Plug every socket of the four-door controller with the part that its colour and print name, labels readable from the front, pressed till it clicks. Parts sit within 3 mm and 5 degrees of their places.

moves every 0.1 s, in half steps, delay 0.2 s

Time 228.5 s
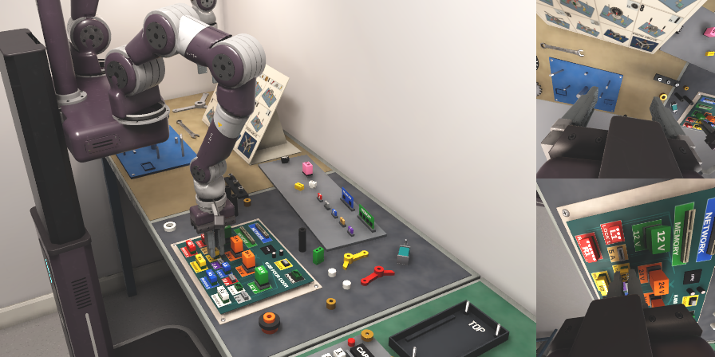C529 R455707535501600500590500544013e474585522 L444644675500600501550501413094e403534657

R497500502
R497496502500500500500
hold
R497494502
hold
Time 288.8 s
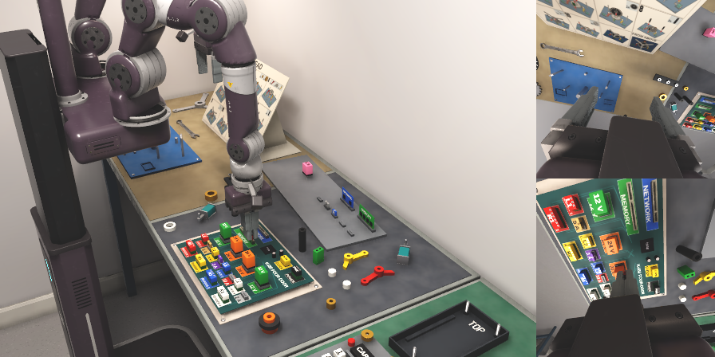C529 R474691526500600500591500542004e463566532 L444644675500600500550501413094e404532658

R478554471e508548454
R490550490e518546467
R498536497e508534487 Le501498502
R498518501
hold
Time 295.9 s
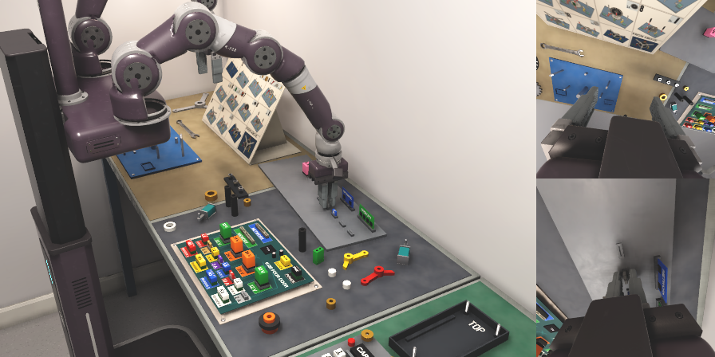C529 R527707588500600500594500534005e484597578 L444644675500600501550501413094e405531658

hold
hold
R497482500
R496464498
R488442484
R478428464e479432476 Le501504502
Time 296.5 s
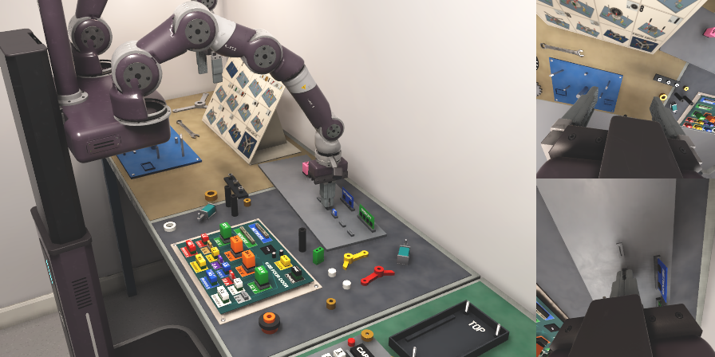C529 R527705588500600500594500534004e483593578 L444644675500600500550501413094e405531658

R461436434501498502500
R443458408501496502500
R432478389498496501500
R429492381498496501500
R426498378498496501500
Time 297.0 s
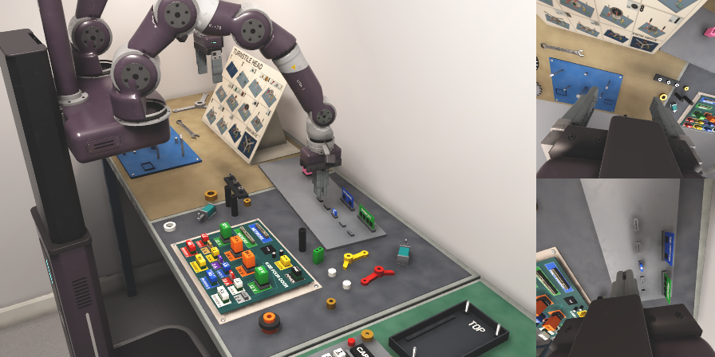C529 R517691572501600501593499536004e477576566 L444644675500600500550501413094e405532658

R427500380
R425500379498496501500
R426498381
R425498379496496501500
R423500378496496501500
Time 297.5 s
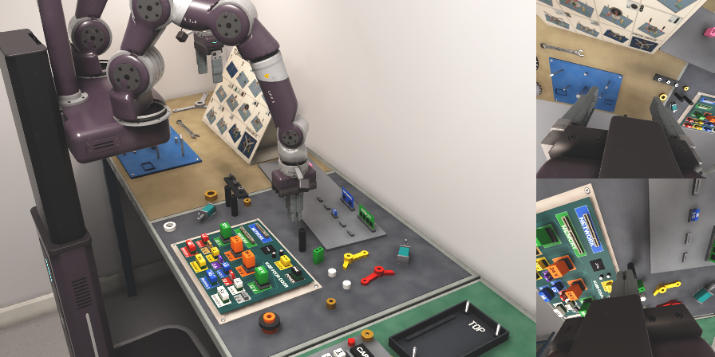C529 R498691540501600502592499539004e469571545 L444644675500600500550501413094e405532658

R425500379498496501500
R427500382498496501500
R434506395
R445516414496496501500
R464538442
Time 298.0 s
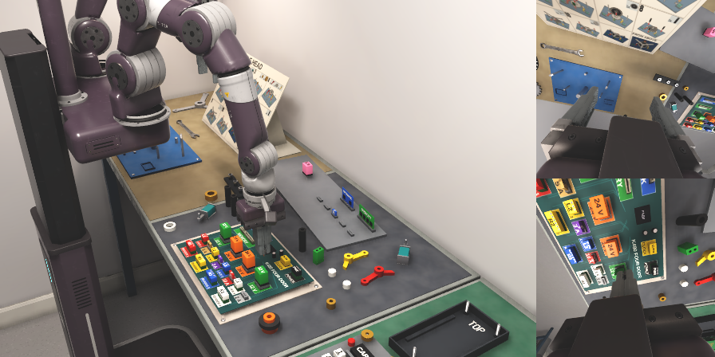C529 R481691511501600502591499542004e459571527 L444644675500600500550501413094e405532658

R479554468498498501500
R489550488
R496536498
R498516501
R497504502
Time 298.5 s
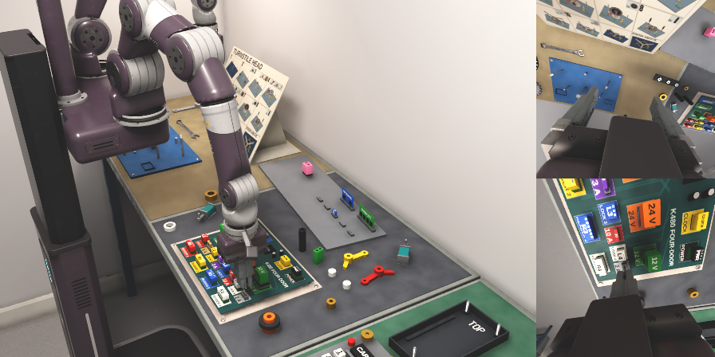C529 R472702497500600501590500544004e456582516 L444644675500600501550501413094e405532658

hold
hold
hold
hold
hold
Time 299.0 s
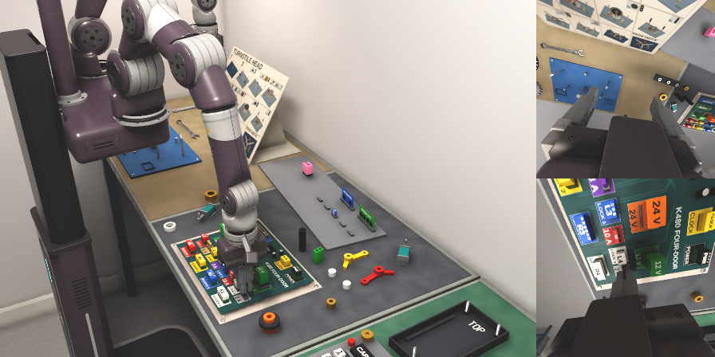C529 R472704497500600500590500544004e456582516 L444644675500600501550501413094e405532658

hold
R496500501
R496504501
R497508500
R498508501
hold
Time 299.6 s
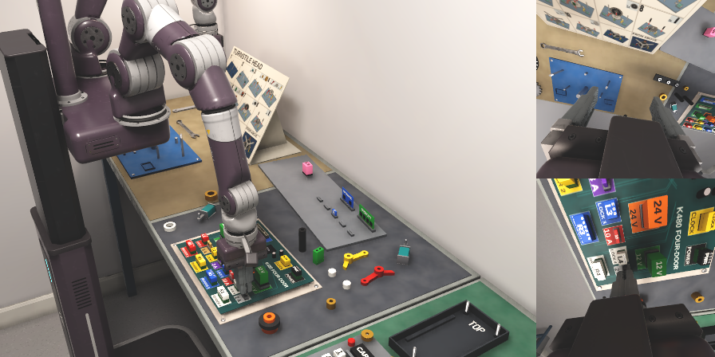C529 R472705497500600501590500544004e456583516 L444644675500600501550501413094e405532658

hold
hold
R496502498
R498502497
hold
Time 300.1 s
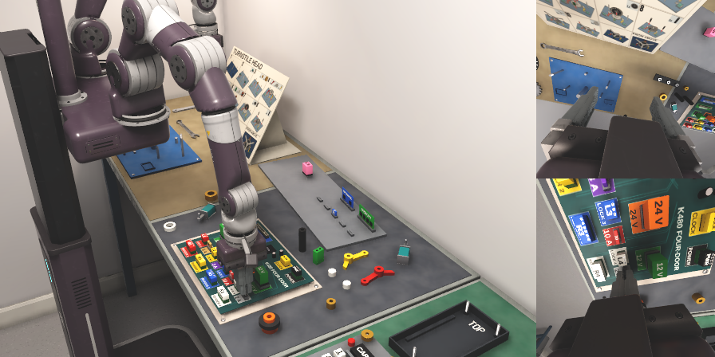C529 R472705497500600501590500544004e456583516 L444644675500600501550501413094e405532658

R502502499
R501502502
R500502503
R497502502
R494502502
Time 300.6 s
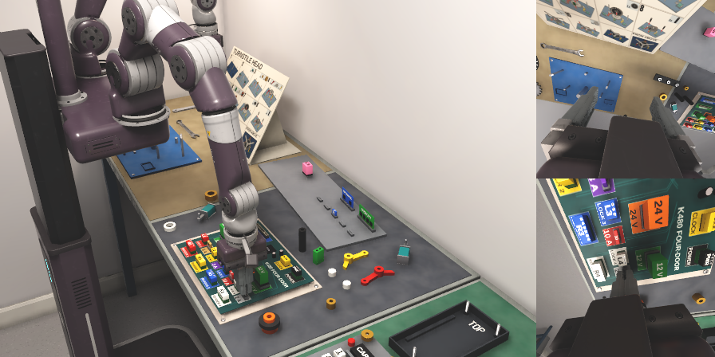C529 R472705497500600500590500544004e456583516 L444644675500600501550501413094e405532658

R496504501
R497504500
hold
hold
hold
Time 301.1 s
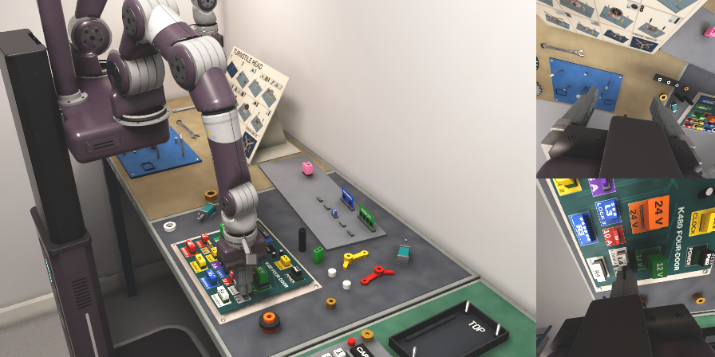C529 R472705497500600500590500544004e456583516 L444644675500600500550501413094e405532658

hold
R498512501
R498518501
R498522501
R498526501
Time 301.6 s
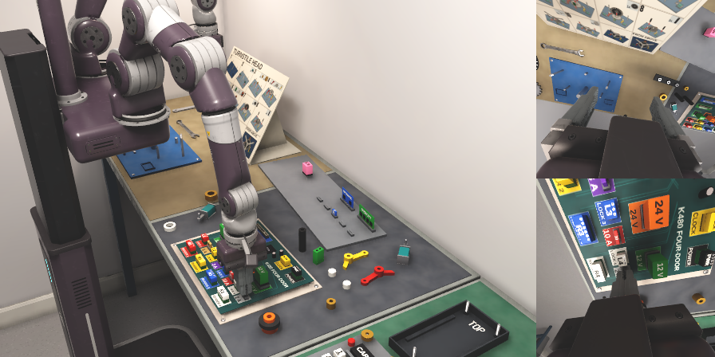C529 R472705497500600500590500544004e456584516 L444644675500600500550500413094e405532658

R498526501
hold
R498514501
R498504501
R498500501
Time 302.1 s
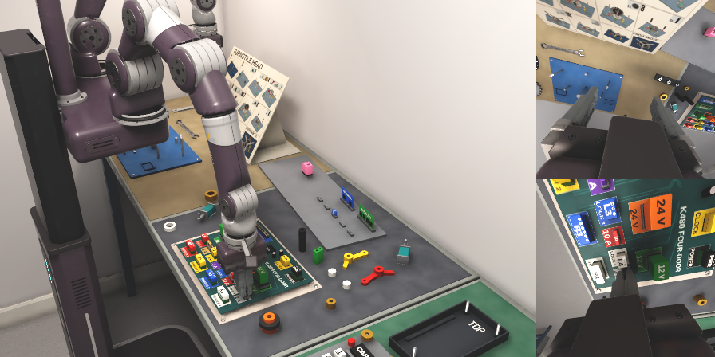C529 R472706497500600500590500544004e456585515 L444644675500600500550500413094e405532658

R498496501
R498494501
hold
hold
R498496501500500500511
R498498501
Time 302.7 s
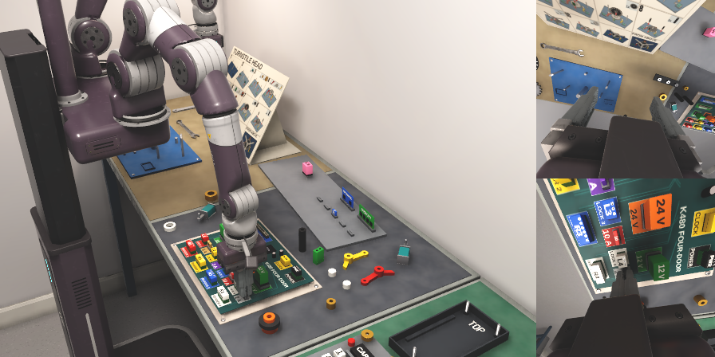C529 R472706497500600500590500544004e456584516 L444644675500600501550501413094e405532658

hold
R498498501
R498484501
R501468504
R515446516e496460528
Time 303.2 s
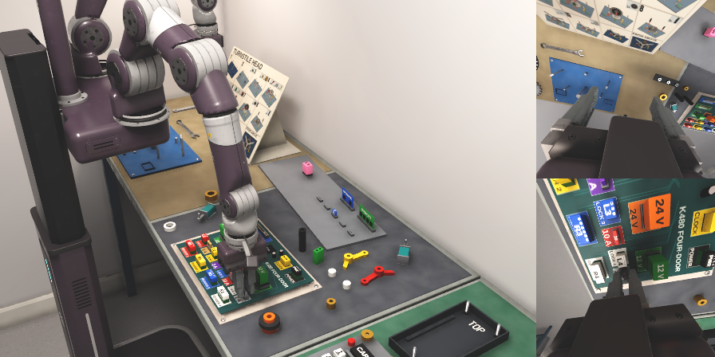C529 R472706497500600500590500544015e456584516 L444644675500600501550501413094e405532658

R534432535500502500500e504448542 Le498500501
R559442556
R582464573500504500500
R595484584
R600494590502504499500
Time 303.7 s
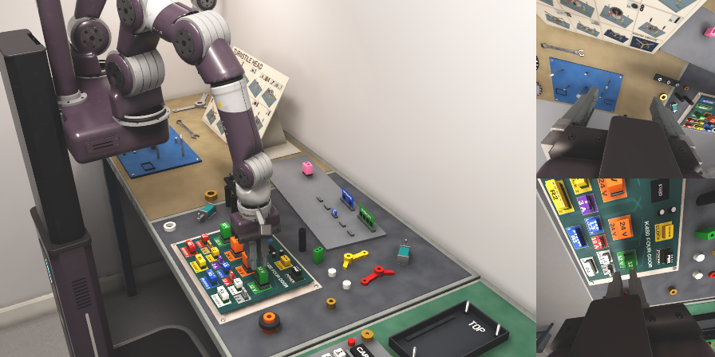C529 R482692506500600499590500543015e458573524 L444644675500600501550501413094e405532658

R600498593502504499500
R598498594502504499500
R598498594503504498500
R600498593503504498500
R600500593502504499500
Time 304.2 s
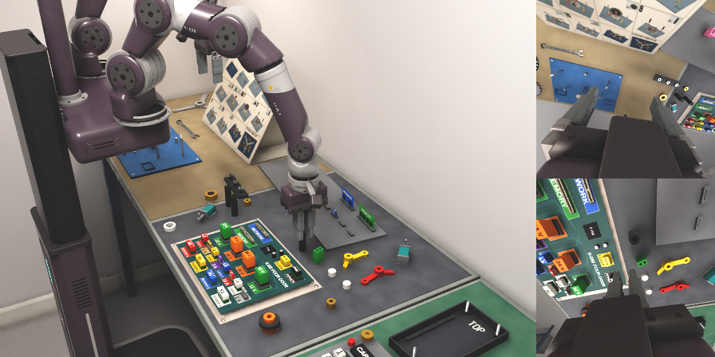C529 R509691530499600499592501539015e472575541 L444644675500600501550501413094e405532658

R598500591502504499500
R600498593503504498500
R598498591503504498500
R584500579502504499500
R566500565
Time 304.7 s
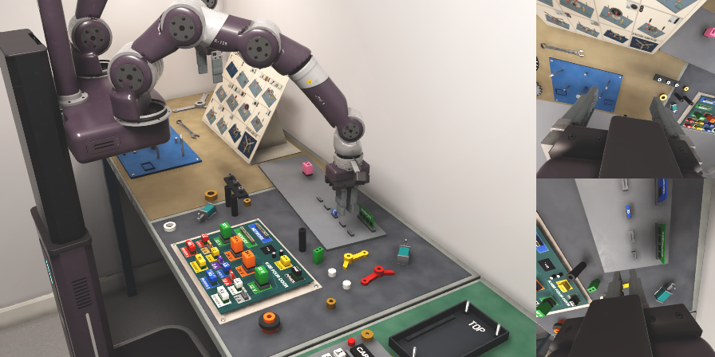C529 R539691557499600500593501535015e487589559 L444644675500600501550501413094e405532658

R544500545500502497500e521536524
R522502523e516516511
R507504510
R500504503
hold
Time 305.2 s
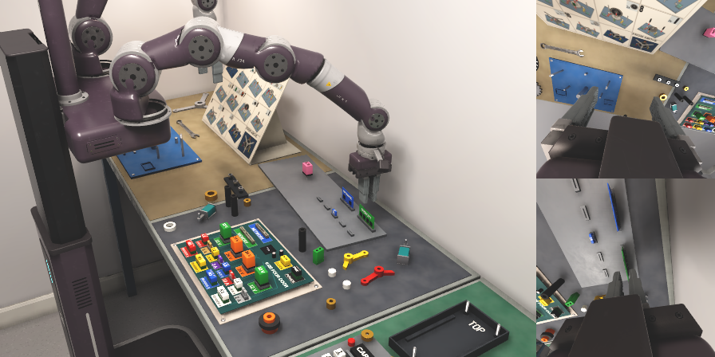C529 R550692566500600500594500534015e492597564 L444644675500600501550501413094e405531658

hold
hold
R497514500
R497532500
R496540501
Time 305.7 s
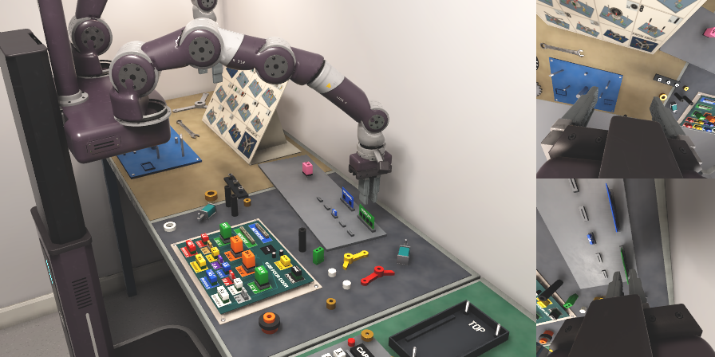C529 R551692567500600500594500534015e492598565 L444644675500600501550501413094e405532658

R496540501
R497532500
R497522500
R498510501
hold
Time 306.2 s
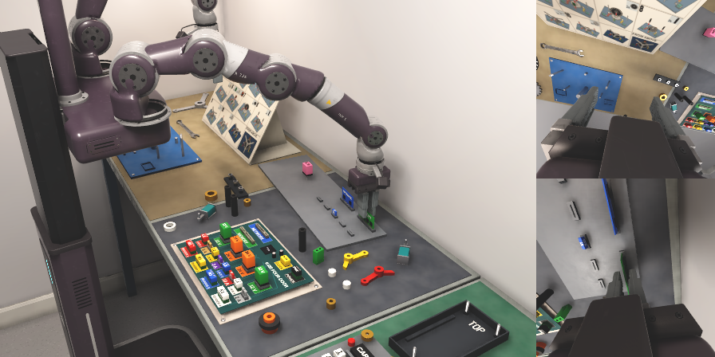C529 R551703566500600500594500534015e492607565 L444644675500600501550501413094e405532658

hold
R496498501500500500485
hold
hold
hold
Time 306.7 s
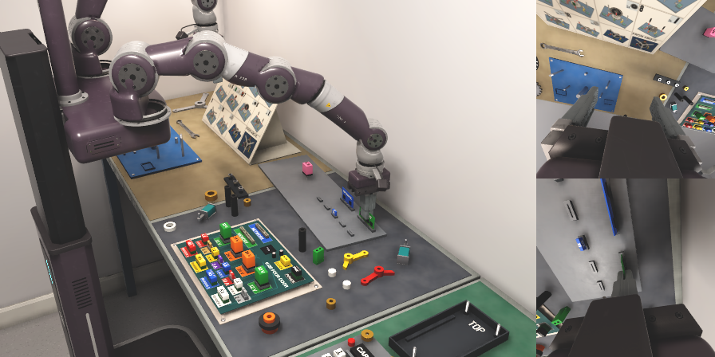C529 R550704566500600500594500534000e492609565 L444644675500600501550501413094e405532658

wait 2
R498484501e507480500
R496466501e507456500 Le503502500
R483440498
R461426494500498500500
R430432490
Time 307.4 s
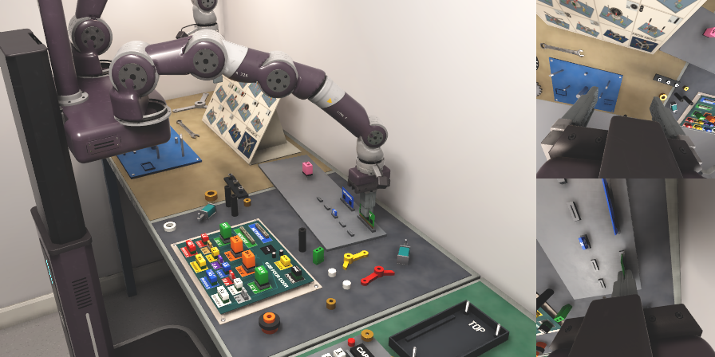C529 R550701567500600500594500534000e493604565 L444644675500600501550501413094e405532658

R399454485500496500500
R380474483
R366488481500496503500
R366496481500494503500
R363498480500494503500
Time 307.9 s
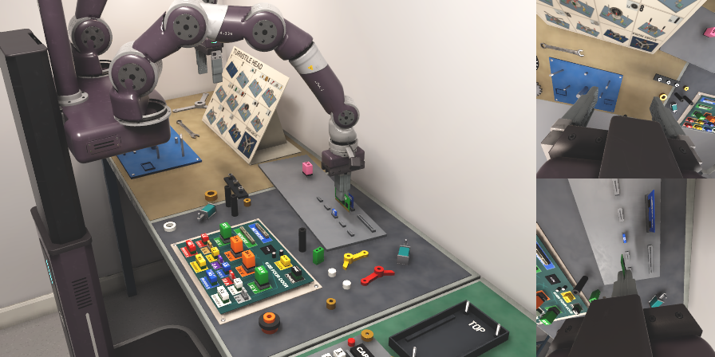C529 R527687563501600500593498537000e483573562 L444644675500600501550501413094e405532658

R363498480498496501500
R364500482498496501500
R368508481500494503500
R380520483500494503500
R406540488
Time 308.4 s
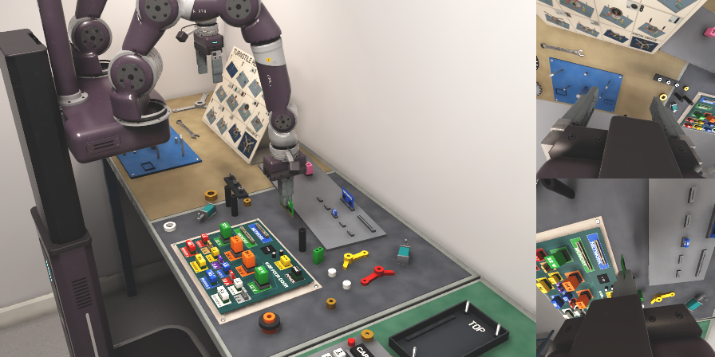C529 R494688559501600500591499541000e473564560 L444644675500600500550501413094e405532658

R434554492e519550488
R464548495e524548492
R486532498500498500500
R496516501
hold
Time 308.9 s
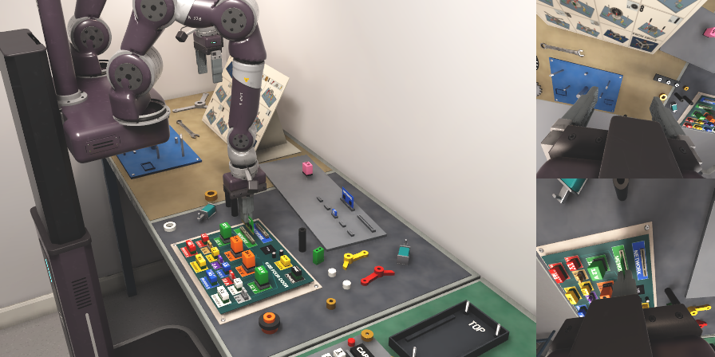C529 R473698556500600500590500543000e474572556 L444644675500600500550501413094e405532658

hold
hold
hold
hold
hold
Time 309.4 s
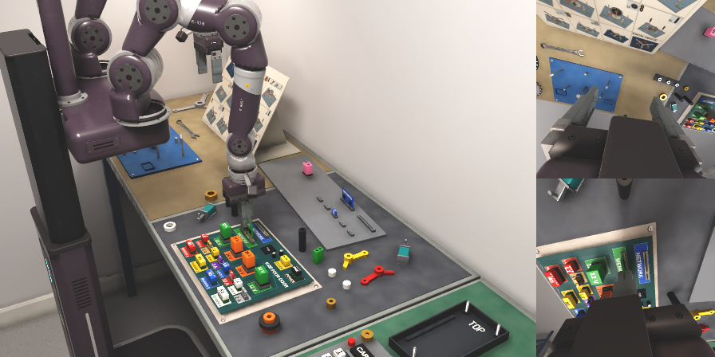C529 R472701556500600501590499544000e474574556 L444644675500600501550501413094e405532658

hold
R499500498
R499504496
R499506498
R497508500
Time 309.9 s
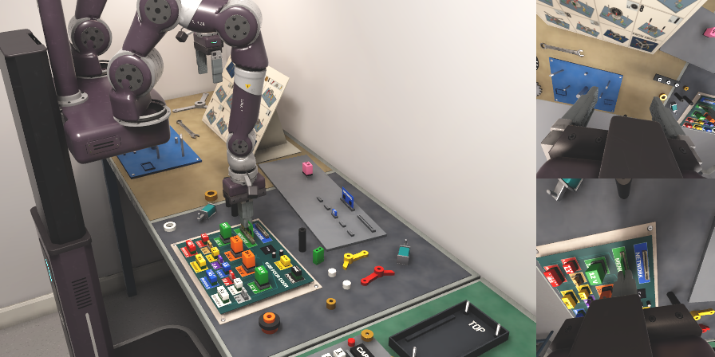C529 R473701556500600501590499544000e474574556 L444644675500600501550501413094e405532658

R497508500
R497506500
hold
hold
R497504500
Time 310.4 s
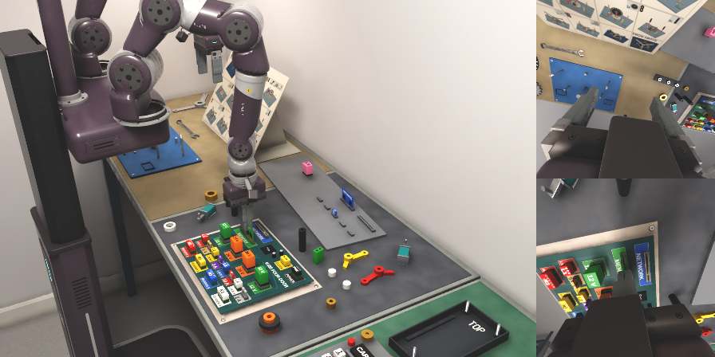C529 R473703556500600501590500544000e475577556 L444644675500600500550501413094e405532658

R497510500
R497514500
R497520500
hold
hold
R497512500
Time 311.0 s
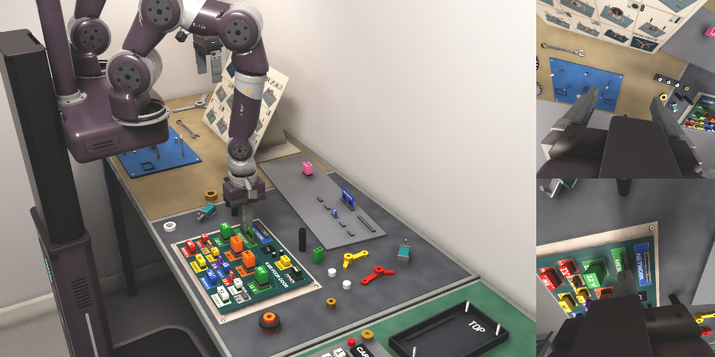C529 R473703556501600501590499544000e475577556 L444644675500600500550500413094e405532658

R497504500
R497500500
R497496500
R497494500
hold
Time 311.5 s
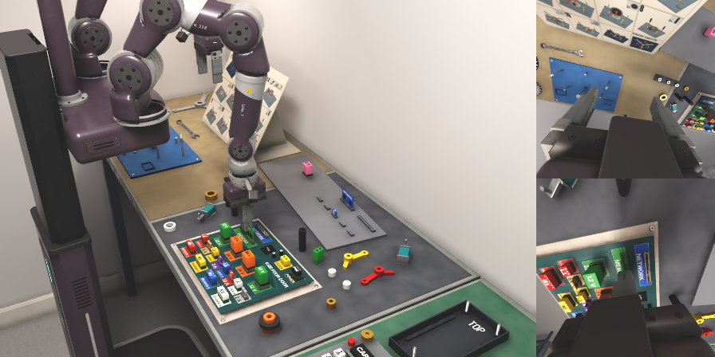C529 R473703556500600501590500544000e475577556 L444644675500600500550501413094e405532658

hold
R497496500500502500512
R497498500
hold
R500496500
R500484500
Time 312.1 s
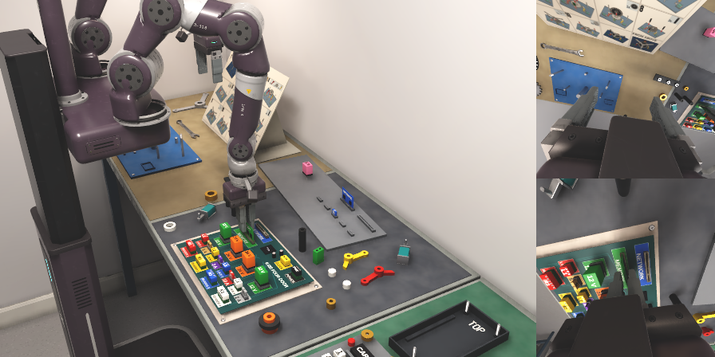C529 R472703556500600501590500543012e475577556 L444644675500600501550501413094e405532658

R498470501
R504452505
R517442510500500500503
R545458524500502500500e508460527 Le502500499
R573480538e530484537 Le500500500
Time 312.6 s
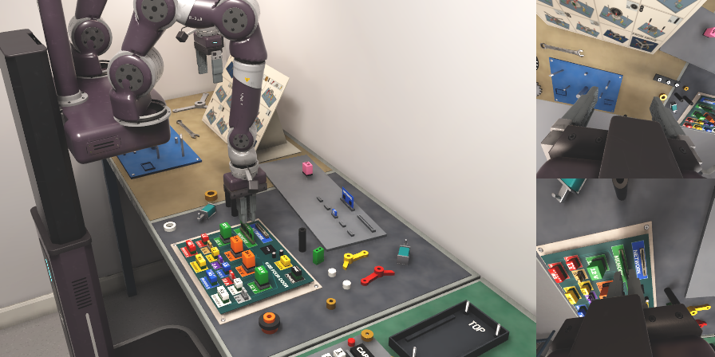C529 R474694557500600500590499543015e472568557 L444644675500600501550501413094e405532658

R598494551500504500500e545500546 Le500502500
R614498559500506500500e543510548
R618500564500506500500e535522546
R619500566502504499500e530530540
R616498565502504499500
